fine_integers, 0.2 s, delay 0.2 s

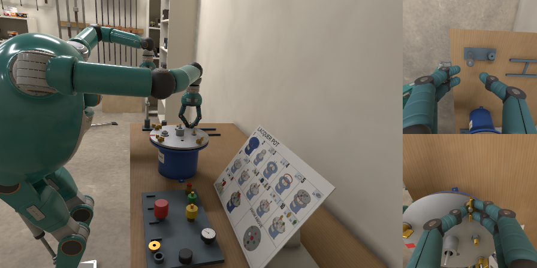R 556 16 181, 1 0 -100, 99 -12 1, 5, tips 0 -12 145, 12 13 147, -12 8 146. L 395 423 249, 1 0 -100, 100 -1 1, 34, tips 0 26 145, 12 -25 147, -12 -25 146. Base. Camera 296 -1024 561, 27 89 -37, 96 -26 9
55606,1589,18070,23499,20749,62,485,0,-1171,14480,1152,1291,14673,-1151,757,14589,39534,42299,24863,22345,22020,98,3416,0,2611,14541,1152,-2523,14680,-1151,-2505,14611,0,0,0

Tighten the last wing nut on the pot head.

55383,1867,18162,29314,11159,129,0,0,2166,12283,1152,-1710,13073,-1151,-1737,13158,39520,42340,24845,22342,22021,99,3397,0,2576,14551,1152,-2544,14607,-1151,-2542,14620,2,3,1
